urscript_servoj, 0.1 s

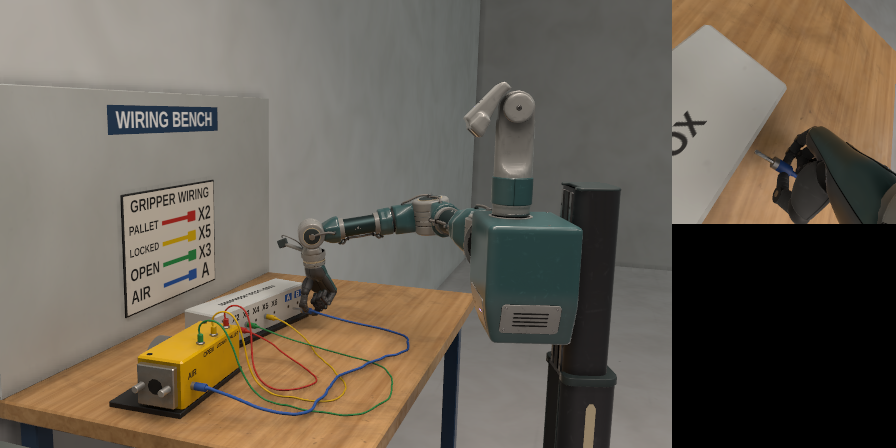R joints 90 78 -100 86 -93 88 -50, 472 -470 39, 22 45 -86, -48 -72 -50, 1, tips 18 35 105, 19 59 107, 7 45 63, -11 42 56, -22 42 51. Torso joints 636. Base. Camera 321 1263 575, 5 -99 -16, -100 -5 1
servoj([1.5780, 1.3633, -1.7378, 1.5000, -1.6161, 1.5331, -0.8742])
rq_move(251)
set_thumb([0.018, 0.035, 0.105])
set_index([0.019, 0.059, 0.107])
set_middle([0.007, 0.045, 0.063])
set_ring([-0.011, 0.042, 0.056])
set_little([-0.022, 0.042, 0.051])
set_torso([0.636])
set_base([0.000, 0.000, 0.0000])

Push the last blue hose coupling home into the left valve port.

servoj([1.5777, 1.3519, -1.7347, 1.4779, -1.6109, 1.5374, -0.8682])
rq_move(255)
set_thumb([0.021, 0.058, 0.091])
set_index([0.024, 0.036, 0.091])
set_ring([-0.011, 0.043, 0.056])
set_base([0.000, 0.000, 0.0002])
